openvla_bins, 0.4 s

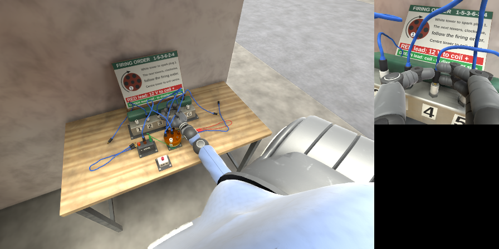R -129 -108 1078, -57 -62 54, 82 -49 29, 4, tips 0 -15 159, 15 9 160, -15 15 160. Base. Head -38 50. Camera 899, 0 -64 -77

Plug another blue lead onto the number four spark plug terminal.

129 134 132 128 128 128 0 128 128 128 128 127 127 128 128 128 128 128 128 128 128
